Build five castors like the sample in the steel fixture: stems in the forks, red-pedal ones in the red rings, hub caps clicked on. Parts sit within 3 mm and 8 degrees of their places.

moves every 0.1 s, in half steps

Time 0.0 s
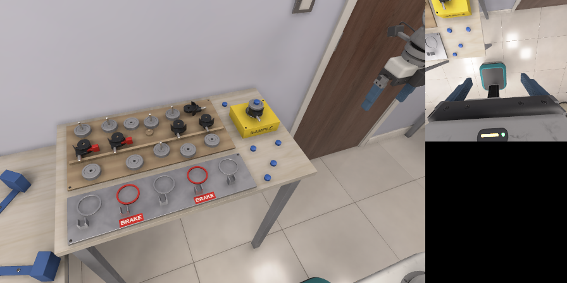C550 R619605373500600500594500534110e631521284

hold
B498500504
B493500515
B486500532
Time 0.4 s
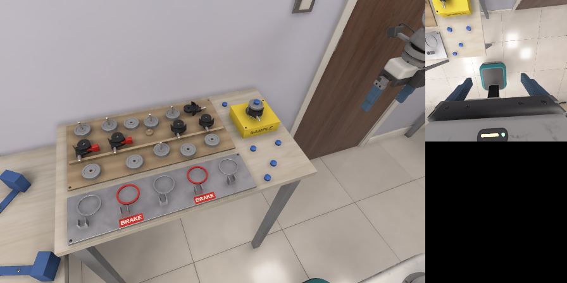C550 R618606372500600500594500535110e631521283

R500498496 B479499551
R498498496 B473499569
B468499584
R498500499 B465499596
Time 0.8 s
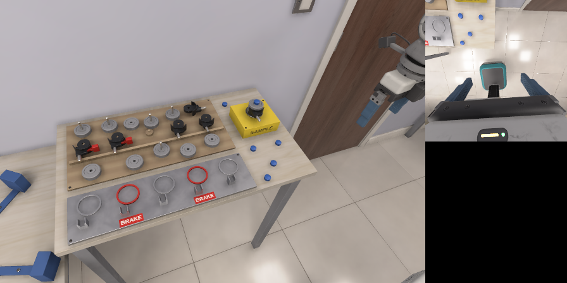C550 R609605358500600500589500546110e633521273

B465500606
B465499614
R497502500500498500500 B466498616
B470499609
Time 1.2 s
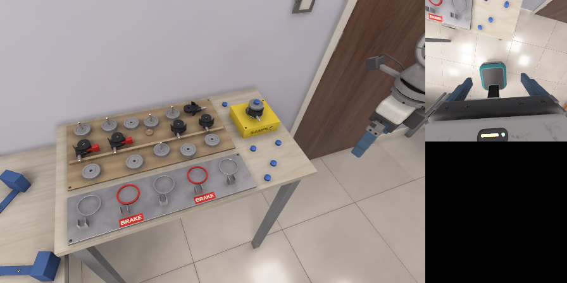C550 R595605337499600500578501563110e635521259

B476500597
B479498581
B486498561
R508496502 B496500539
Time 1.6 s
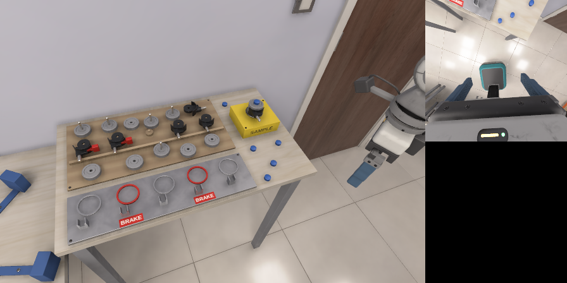C550 R585605322499600500568501573110e635521249

R490504504 B503499529
B511498529
R508498502500502500500 B520499540
B528500551
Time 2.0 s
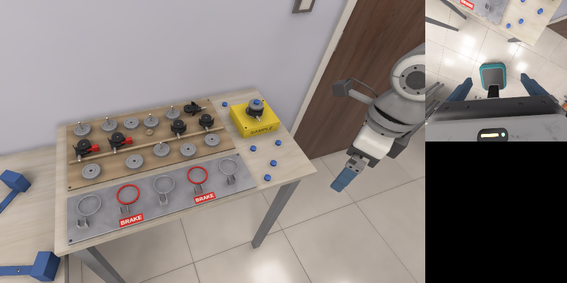C550 R572605320499600500563500578110e630521250

B535500563
B542501577
B548503589
R488502497 B549503596
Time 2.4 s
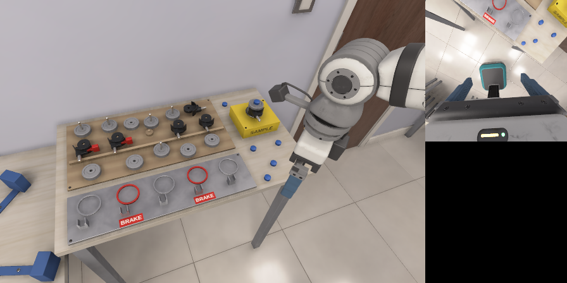C550 R544606317500600500551500586110e614521255

B550504606
B554508606
B555511600
B549506590
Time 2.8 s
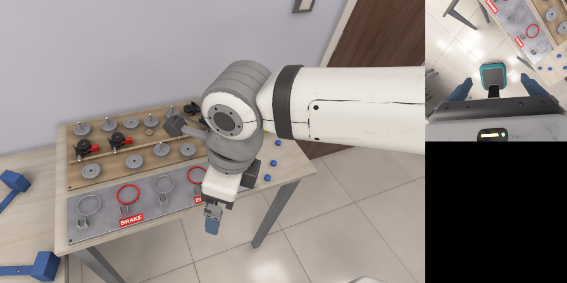C550 R506606298501600500527500596110e590521258

B546508584
B545514559
B537512548
R504500504 B529510538
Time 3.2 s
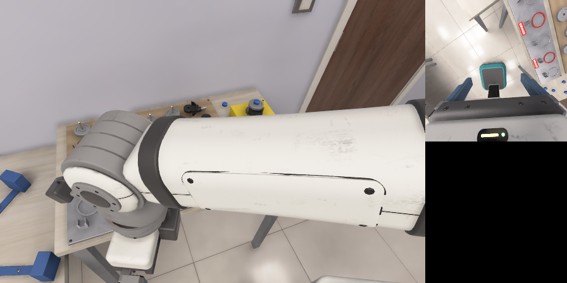C550 R482606279500600500507500600110e570521256

B522513520
B514515508
R496504497
R509496509 B503515490
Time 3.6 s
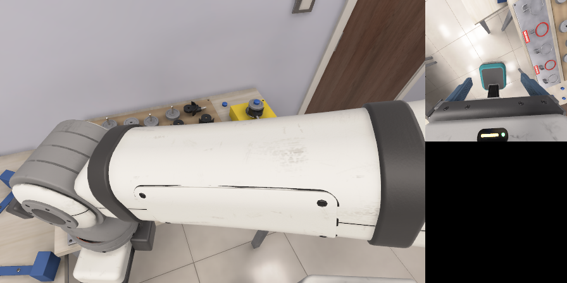C550 R475606276500600500503500600110e563521255

B508515478
B517514464
B524513444
R499502504 B531512421
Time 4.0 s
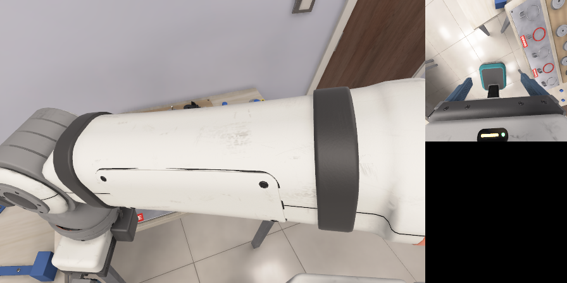C550 R469605279500600500505500600110e556521256

B537509402
R500500504 B543506387
B547504375
R500500502500502500500 B549502365
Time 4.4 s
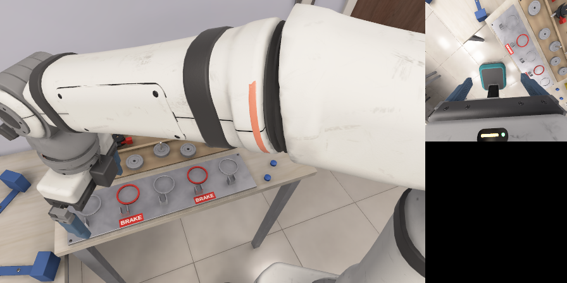C550 R458605299500600500520500598110e540521263

R502500500 B551498362
B552494361
B551492366
B546492374
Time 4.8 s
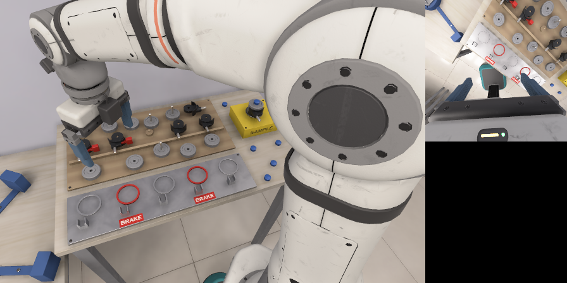C550 R454606336500600500549500587110e524521276

B545487393
B543483424
R497506512 B533486445
R499496489500498500500 B524486465
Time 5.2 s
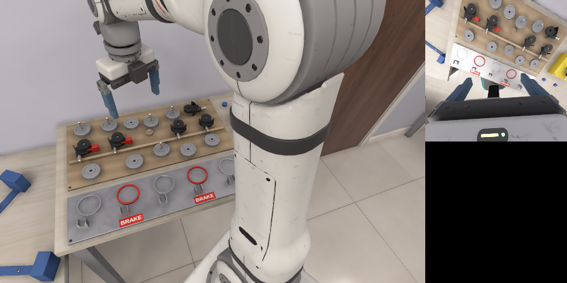C550 R461606364500600500568500574110e515521290

R502492487 B516482494
R500502504 B507480505
hold
hold
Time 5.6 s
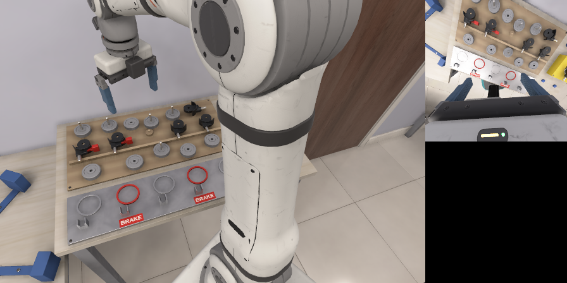C550 R459605366500600500568500574110e511521294

R502498499
hold
hold
hold
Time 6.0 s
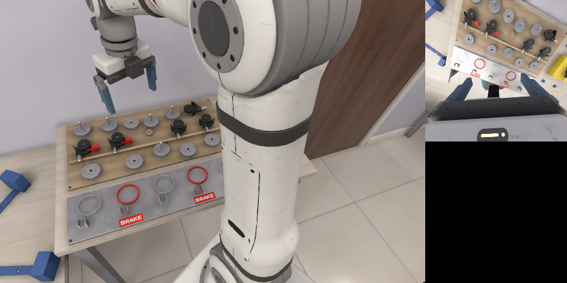C550 R458605366500600500567500574110e511521294

hold
hold
hold
hold
B500500500 E493502
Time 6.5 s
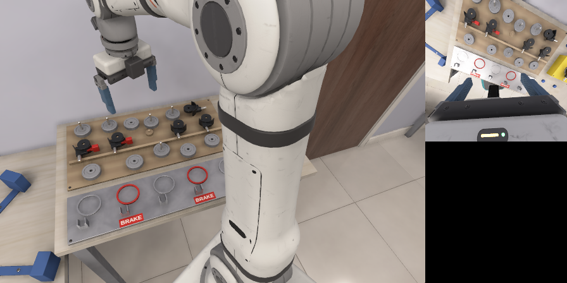C550 R459605366500600500567500574110e511521294

E472509
E439519
E403529
E377537
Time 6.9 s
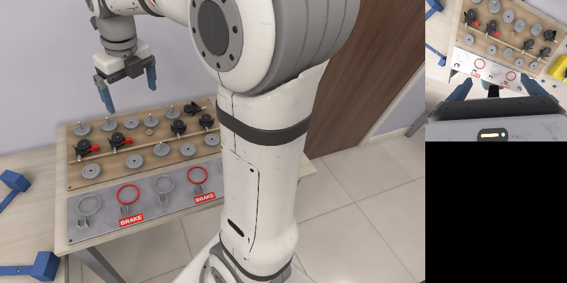C550 R458605367500600500567500574110e511521294

E366540
E374538
E399530
E436519
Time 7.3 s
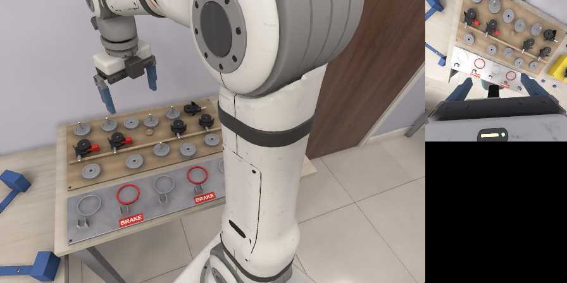C550 R459605366500600500567500574110e511521294

hold
hold
hold
hold
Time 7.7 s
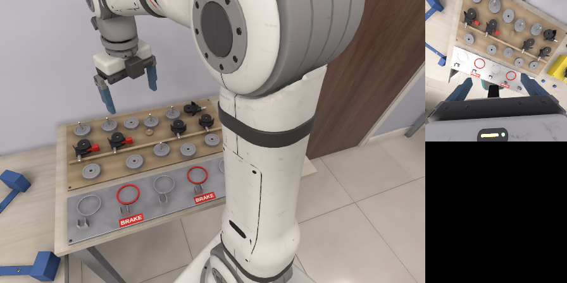C550 R459605366500600500567500574110e511521294

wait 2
R484512509500504500460
R466528517500510500460
R444546531500518500460
R431556539500522500462
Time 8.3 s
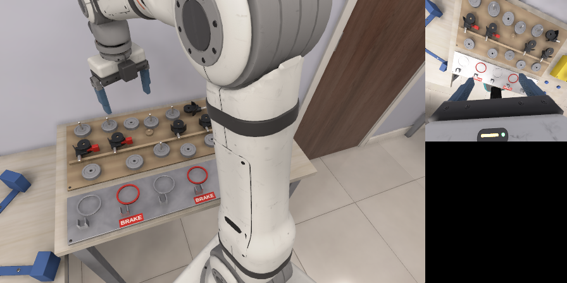C550 R454609369500600500571500571101e506523299

R424562541500524500500
R419566545502524500500
R417566544502526500500
R417566544502526502500
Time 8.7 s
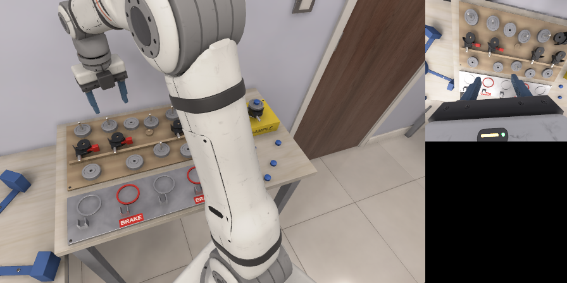C550 R437623379500600500583500556068e493530312

R419566545500526502500
R419566545500526500500
R419566545502526500500
R417568544502524500500
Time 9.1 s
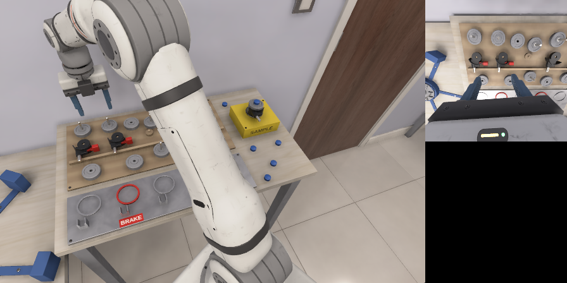C550 R421637388501600500592500540068e479543324

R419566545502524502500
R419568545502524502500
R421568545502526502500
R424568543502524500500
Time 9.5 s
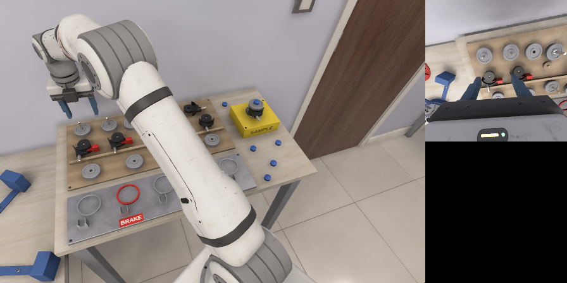C550 R406649396500600500597500526068e466560334

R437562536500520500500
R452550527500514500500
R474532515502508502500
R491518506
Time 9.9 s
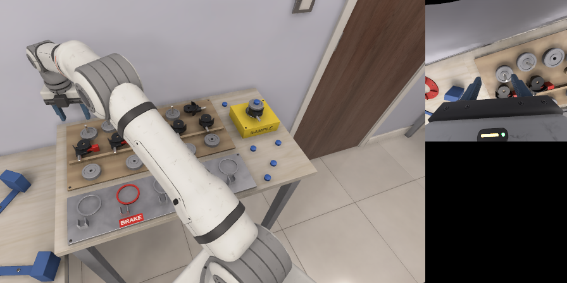C550 R394661402501600500599499513068e458576340

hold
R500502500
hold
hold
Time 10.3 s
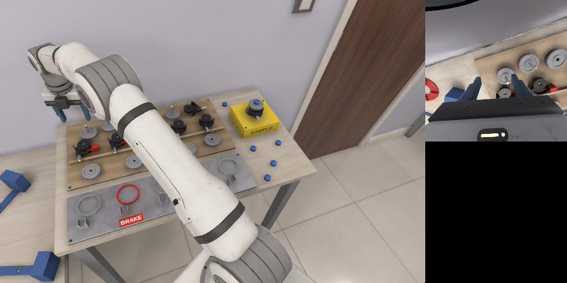C550 R394662403500600500599500513068e458576340

hold
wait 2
R514492493
R528490485
R539492481
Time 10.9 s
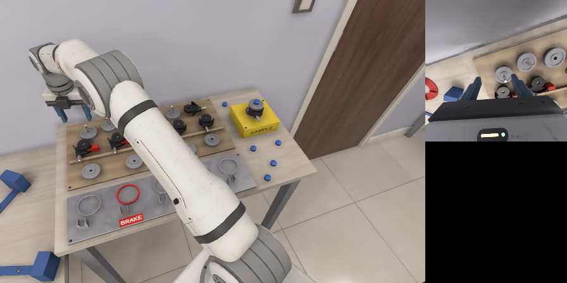C550 R397661401500600500599500513068e459572339

R536502483
R523510488
R509512496
hold
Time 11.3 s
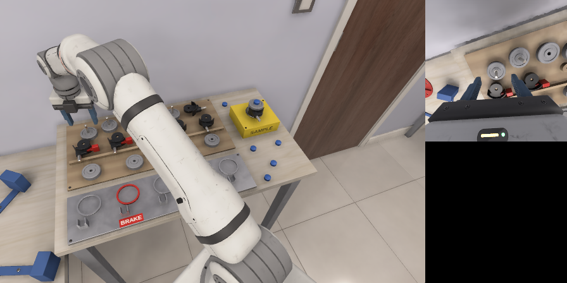C550 R401663399500600500599500513068e462568338

R502504500
hold
hold
R500498500
hold
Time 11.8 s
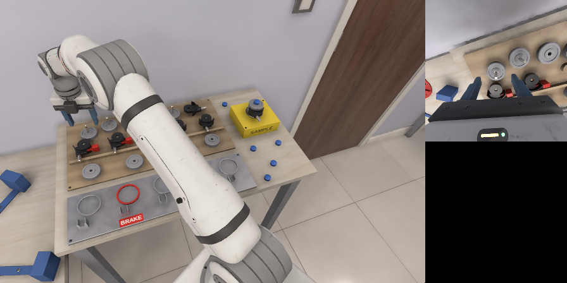C550 R402663399500600500599500513068e462568338

hold
R500498500
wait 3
R500524500
R500548500500502500500
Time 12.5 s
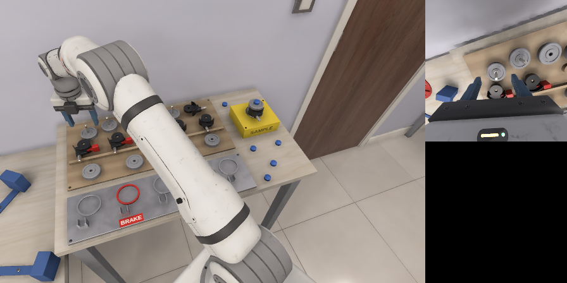C550 R402664399500600500599500513068e462568338

R500560500
R500550500
R502534498
R502522500
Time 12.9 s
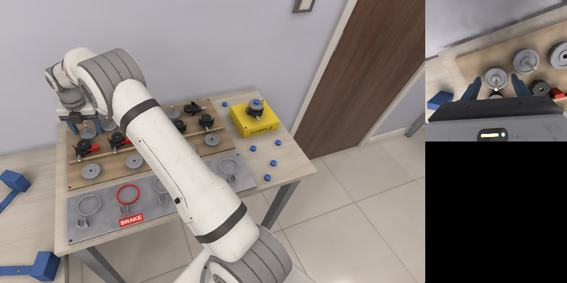C550 R402675399500600500599500512068e460573340

hold
hold
hold
R500498498500500500476
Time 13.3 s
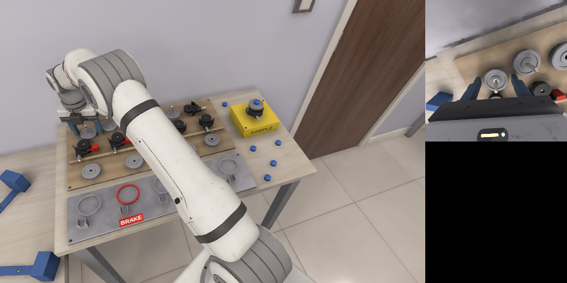C550 R402676399500600500599500512068e460574340

hold
R500500500
hold
R500500500
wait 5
R500502500
hold
hold
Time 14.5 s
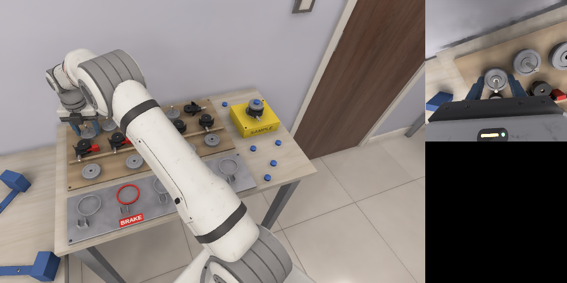C550 R402676399500600500599500512054e460574340

R500480500
R501454496
R505424485
R511412466
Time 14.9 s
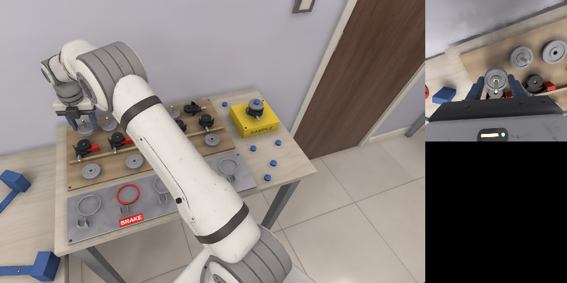C550 R402668398500600500599500512054e461569338

R519420439
R526442412
R532466394
R535484391
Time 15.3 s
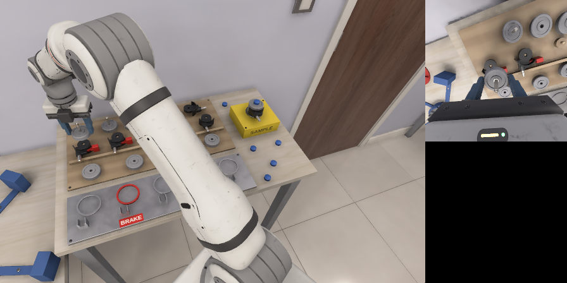C550 R407655379500600501599500512054e467552327

R535498389
R535506389
R535510389
R533514388
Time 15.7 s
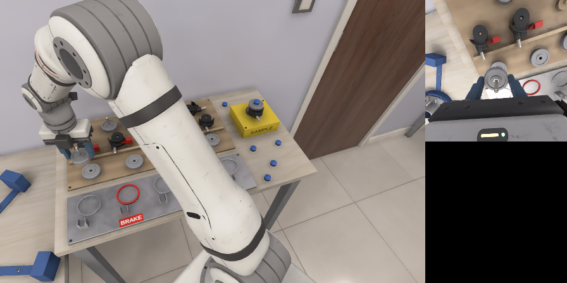C550 R414657357500600501599500512054e473541315

R533520390
R532526394
R528532414
R521534439
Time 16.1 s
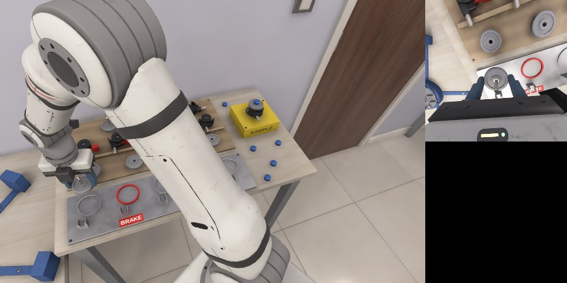C550 R420662338500600501599500512054e475536305

R510530469
R502520488
R500510498
hold
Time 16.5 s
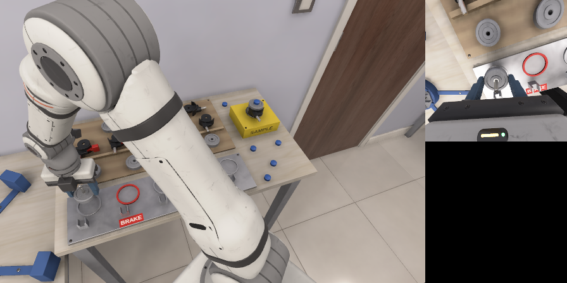C550 R421666335500600500599500512054e473536305

hold
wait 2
R503518486
R505536475
R505542476
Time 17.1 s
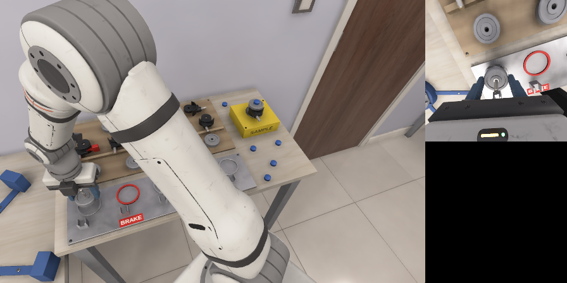C550 R421668333500600500599500512054e472538305

R502532490
R500522498
R500518500
hold
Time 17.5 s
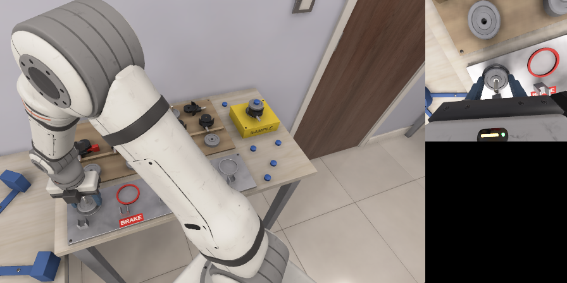C550 R421675331500600500599500512054e468540306

hold
R500504500500500500512
hold
hold
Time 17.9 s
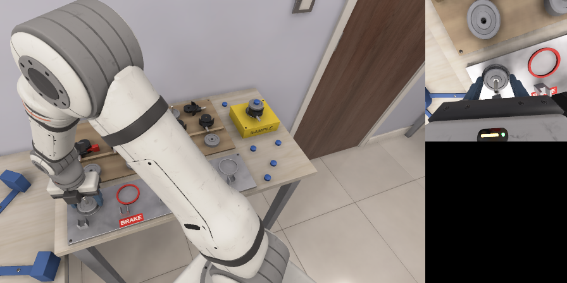C550 R421676331500600500599500512064e468540306

hold
hold
hold
R500478502500500500482
R503454505
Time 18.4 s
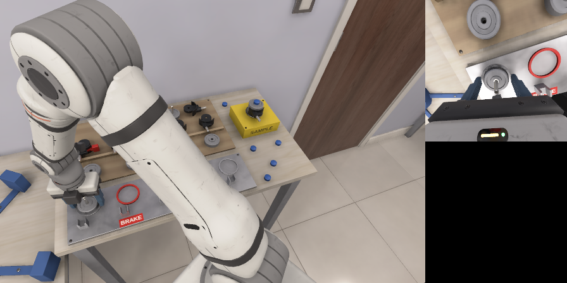C550 R421675331500600500599500512066e469540306

R514432519
R529426537500502500500
R542436562498504500500
R554456576498504500500
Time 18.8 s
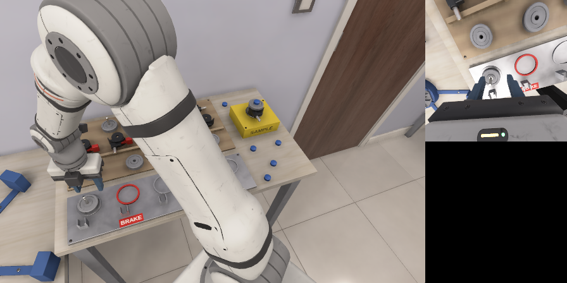C550 R426661338500600500599500511048e479533305

R560478586500506500500
R561490590
R563500591500504498500
R563506591500504498500
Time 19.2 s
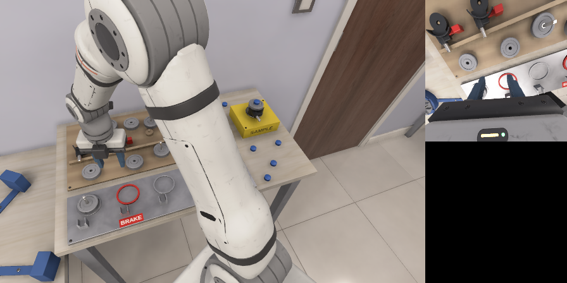C550 R439658356500600499600500508048e486532312

R561508590500506500500
R561508590502506500500
R563510589
R563510591500504498500
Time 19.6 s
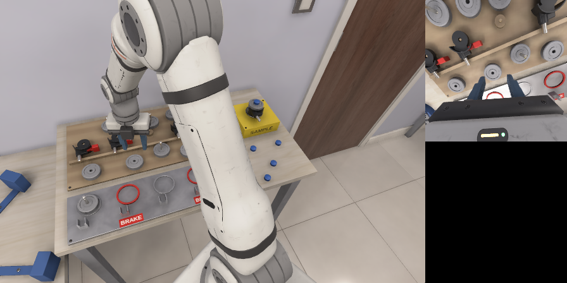C550 R451660374499600500600501504048e491535321

R563510591500506498500
R563510591
R563510591502504500500
R561510590502504500500
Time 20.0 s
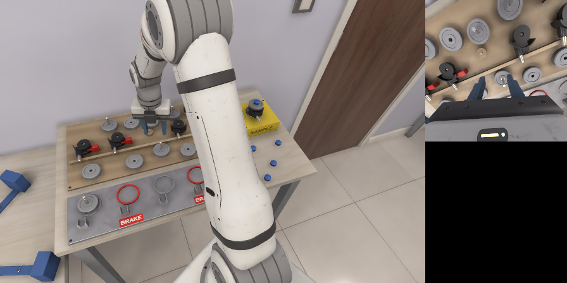C550 R464662392500600499600500501048e495540332

R561512590500506500500
R560514586500506498500
R552516574
R541518560502502500500
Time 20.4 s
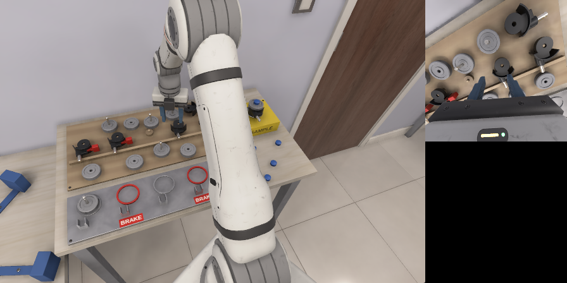C550 R476665409500600499600500497048e500546342

R523518535502502500500
R511516517
hold
hold
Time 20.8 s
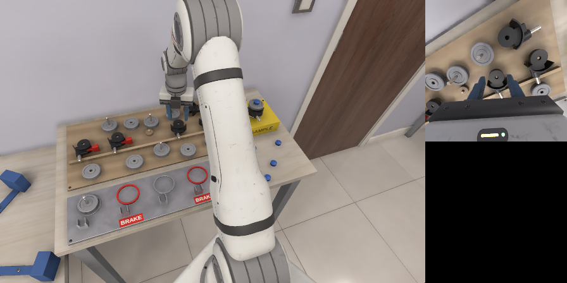C550 R480668414500600500600500497048e501549346

hold
R502514500
R502526502
R504532503
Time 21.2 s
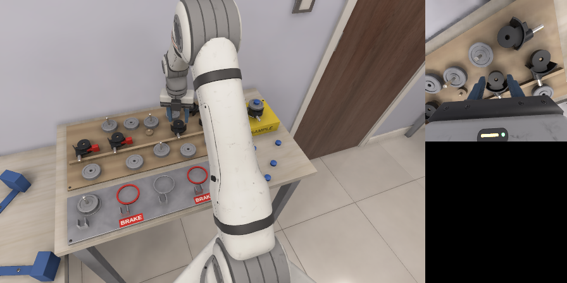C550 R480671415500600500600500497048e501551347

R502524502500502500500
R500518500
R500512500
hold
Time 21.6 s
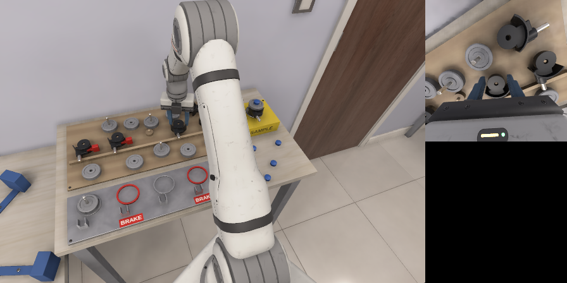C550 R480675415500600500600500496048e500553349

hold
hold
R500498500500500500477
hold
hold
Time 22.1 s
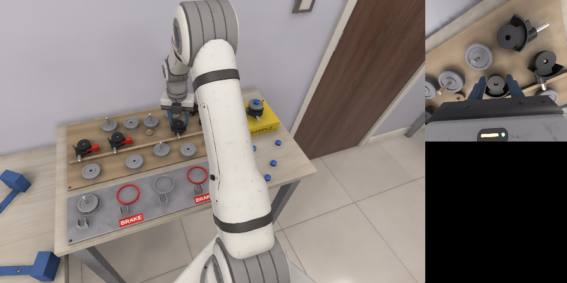C550 R480675415500600500600500496043e500553349

R500500500
hold
hold
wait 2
R500478500
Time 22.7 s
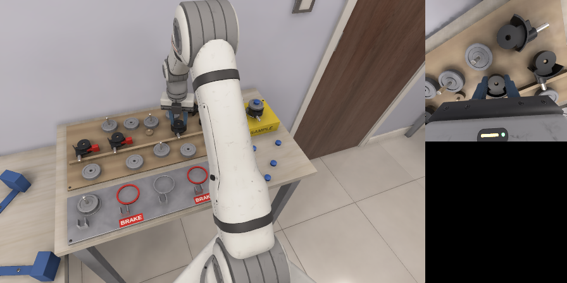C550 R480675415500600500600500496036e500553349

R497454495
R483436474
R464436448
R446448425
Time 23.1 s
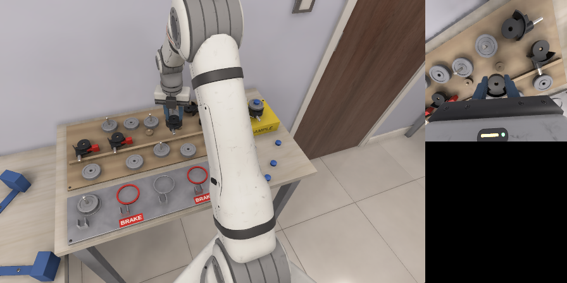C550 R475662408500600500600500496036e500546342

R439464412
R436478405
R434486405
R432490404
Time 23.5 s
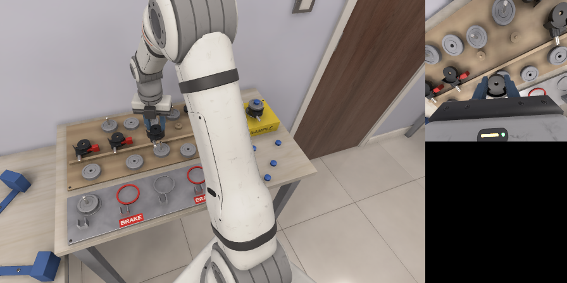C550 R462658389500600500600500496036e496538329

R432492402
R432492402
R434492405
R434492405
